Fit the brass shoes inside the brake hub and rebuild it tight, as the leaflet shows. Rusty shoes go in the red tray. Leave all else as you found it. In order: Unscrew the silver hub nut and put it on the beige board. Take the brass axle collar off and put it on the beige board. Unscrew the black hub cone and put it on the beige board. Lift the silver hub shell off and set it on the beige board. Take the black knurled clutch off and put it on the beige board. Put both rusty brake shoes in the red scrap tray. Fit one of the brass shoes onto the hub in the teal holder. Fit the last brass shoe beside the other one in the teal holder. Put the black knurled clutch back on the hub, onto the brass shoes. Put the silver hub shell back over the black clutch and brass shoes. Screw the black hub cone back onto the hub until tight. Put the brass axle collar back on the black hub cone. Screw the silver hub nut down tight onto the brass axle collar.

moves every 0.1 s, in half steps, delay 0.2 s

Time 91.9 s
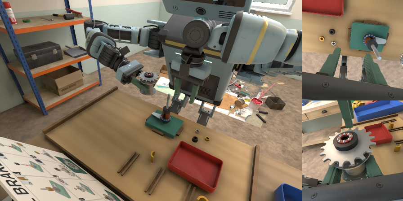C536 R505586384582534453450500413040e428560481 L531576367500600500425500566048e601525340

R478580514 L474524519501514502500e470510505
R486576508 L489544509500510500500
R492568505 L497556502
R494550501 L500562500
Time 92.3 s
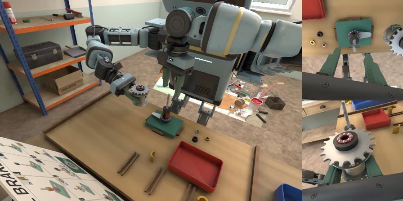C536 R499604388582534453450500413040e428568484 L523578372500600500435500576048e593527342

R498534501 L500560500
R500522500 L503558501
R503516501 L503554501
L500544500
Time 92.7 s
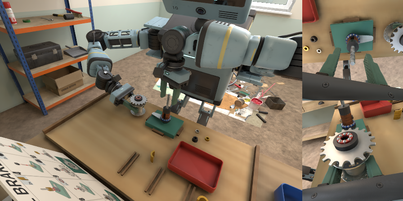C536 R498614388582534453450500413040e429572483 L522591372500600500436500577048e592533340

L500532500
L500516500
hold
hold
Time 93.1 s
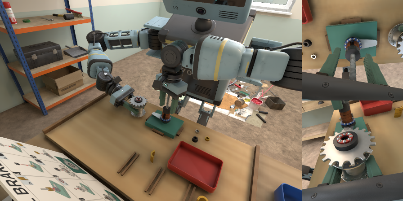C536 R498615388582533453450500413040e429572483 L523599372500600500436500577048e591537339

L500500500500500500460
L500500500500500500460
L500500500500500500460
L500500500500500500469
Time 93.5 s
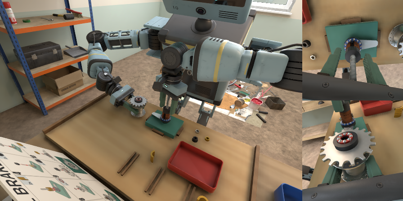C536 R498615388582533453450500413040e429573483 L523599372500600500436500577031e591537339

L499496498
L499480498
L500460500
L499446498e510468508
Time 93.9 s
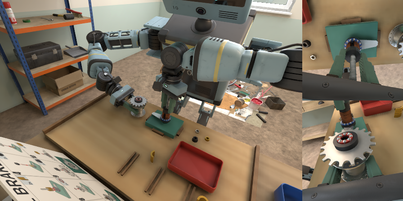C536 R498615388582533453450500413040e429573483 L523598372500600500436500577028e592536339

L499440498
L499438498
L499438498
L499440498
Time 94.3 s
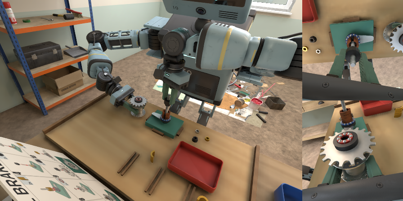C536 R498615388582533453450500413040e429573483 L523585372500600500436500577028e593530341

L501440497500502500500
L507440493500506500500
L516446488500510500500
L531464478500514500500
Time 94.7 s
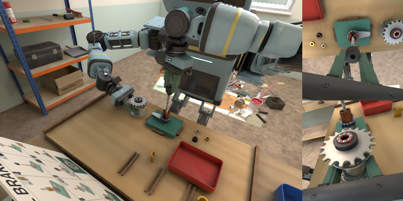C536 R498615388582533453450500413040e429573483 L523572372500600500437500578028e594525343

L547482469500516500500
L562508459500518500500e568514477
L574526452500520500500e580526474
L576542448502522499500e585538473
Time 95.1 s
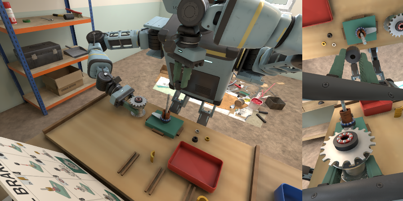C536 R498615388582533453450500413040e429573483 L533568366500600500447500585028e605525340

L574552452502522499500
L570558454500522500500
L569564455500524500500
L564568458500524500500
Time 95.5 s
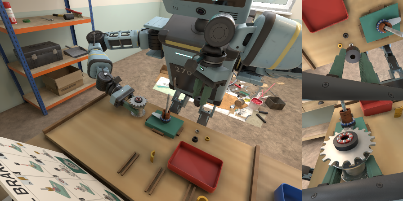C536 R498615388582533453450500413040e429573483 L549579355500600500462500592028e623535335

L560574460500522500500
L555578464500522500500e565548502
L548582468500522500500e555542506
L537582477500522500500e541540505
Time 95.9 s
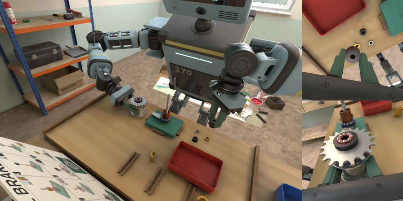C536 R498615388582533453450500413040e429573483 L562595346500600500478500598028e638546334

L525580484500520500500e527536502
L513560490500512500500e513528502
L505540497500506500500
L502526499
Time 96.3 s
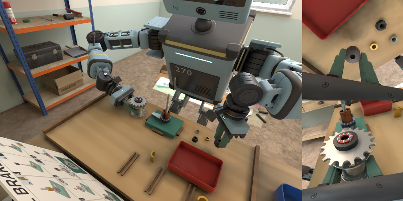C536 R498615388582533453450500413040e429573483 L568611342500600500492500600028e645554335

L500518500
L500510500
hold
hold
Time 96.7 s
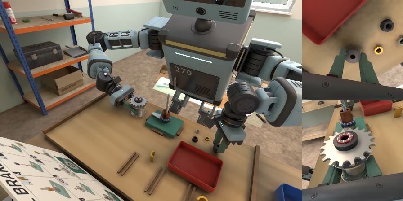C536 R498615388582533453450500413040e429573483 L568615342500600500493500600028e645556334

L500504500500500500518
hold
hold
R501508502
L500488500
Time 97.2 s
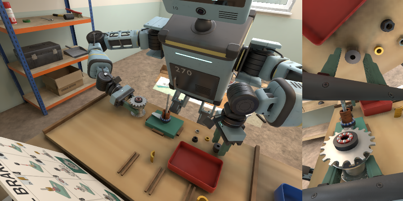C536 R498615388582533453450500413040e429573483 L568616342500600500493500600046e645556334

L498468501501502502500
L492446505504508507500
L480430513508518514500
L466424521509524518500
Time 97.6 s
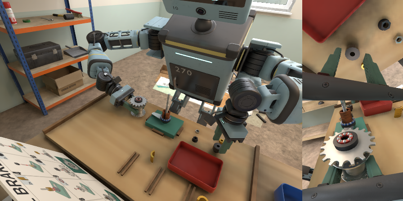C536 R498614388582533453450500413040e429573483 L568610343498600501496499600046e646554335

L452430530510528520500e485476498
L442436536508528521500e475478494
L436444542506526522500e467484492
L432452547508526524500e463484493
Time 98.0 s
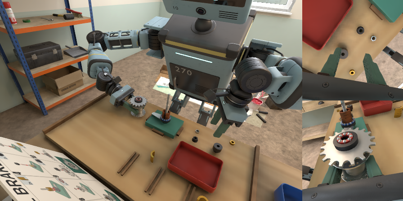C536 R498614388582533453450500413040e429573483 L558594349484598509516493598046e643549335

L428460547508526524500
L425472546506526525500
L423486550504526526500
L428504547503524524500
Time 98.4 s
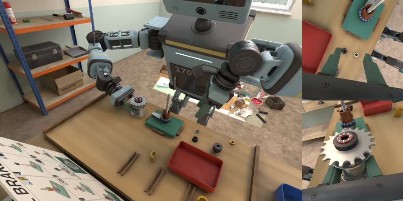C536 R498614388582533453450500413040e429573483 L543585359471594518536493593046e633547333

L438524541502522522500
L449542532500516519500
L461556524500508512500e474530495
L469560519e475522497
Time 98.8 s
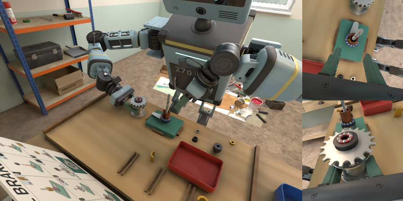C536 R498614388582533453450500413040e429573483 L529589368460588525551499586046e624553331

L473558517
L478548514
L485536509
L492520505
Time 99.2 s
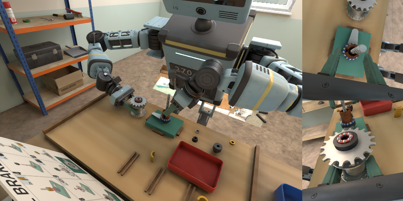C536 R498614388582533453450500413040e429573483 L523602372458587525552500585046e618558330

L497510502
hold
hold
hold
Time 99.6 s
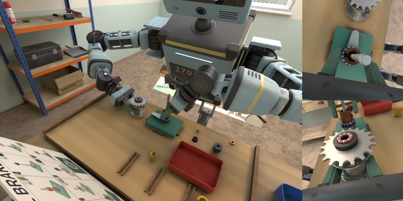C536 R498614388582533453450500413040e429573483 L522604373458587525552500585046e617559330

R501510502501498502510 L500500500500500500460
R501510502501498502507 L500500500500500500460
L500500500500500500461
L500500500
R492496505 L500488500
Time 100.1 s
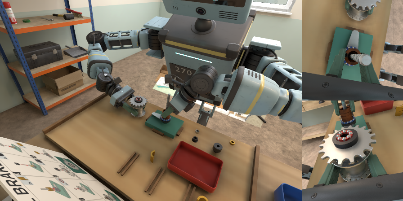C536 R498616388582534454451500413047e429573483 L522604373458587525552500585028e617559330

R475490513 L499468498
R462484521 L500450500
R453482527 L498440501
R448478530499500503500 L500436500
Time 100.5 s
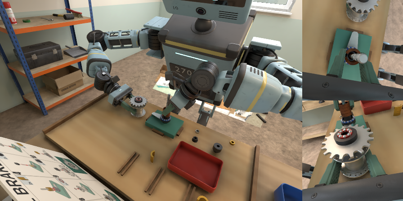C536 R493614391582534454451500413047e429572487 L522598373458587525552500585028e617557330

R442476531501498509500 L499436498
R442470524504496514500e502470529 L499436498e495460503
R447464509505496516500e500470512 L498436501
R463460490505494516500 L500436500
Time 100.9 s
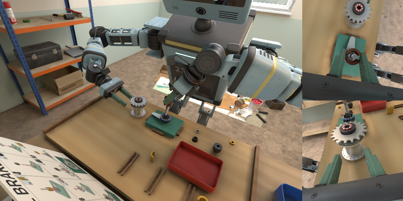C536 R481608397580539455452498412047e430567496 L522584372458587525552500585028e616549331

R483462468505494516500 L502436496
R504462446505494520500 L505442485
R522464425505494523500 L513456471
R534468415506492525500 L525476449
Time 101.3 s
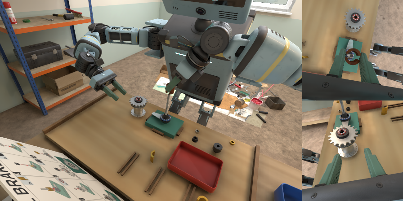C536 R477600391576551460456495410047e429562489 L522571371458587525552500585028e616543332

R544474412509490525500e507454385 L534498430
R548482411509490525500e516448382 L540518416
R551486415509490525500 L544536412
R552492416509490525500 L543550414
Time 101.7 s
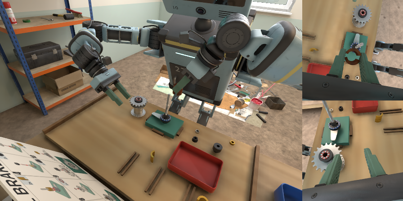C536 R485594372568566468464493407047e430553464 L529569357458587525552500585028e624546332

R552492413508490524500 L541558418
R553500415508490524500 L539566422e540534504
R554506417508488524500 L535572427e538534505
R555514419509488523500 L531580436e531536504
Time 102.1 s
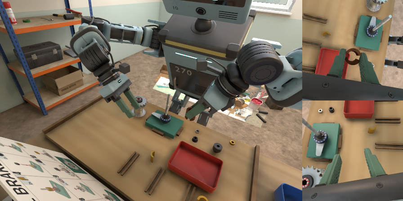C536 R496593354557579478473493404047e441545439 L538582340458587526552500585028e635555332

R555526419512488523500 L527588445e526538505
R549532427509488523500 L520578460
R539548445507490519500 L511566479
R522556467507492515500 L504544495
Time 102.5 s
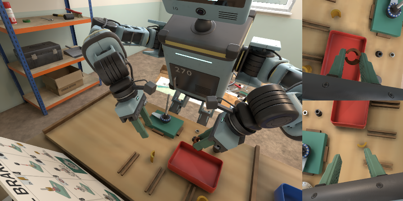C536 R508598336544589490483497401047e461544416 L544599327458587525552500585028e641562333

R509552485504494510500 L500518500
R501536494
R497518499
R498504501500500500500
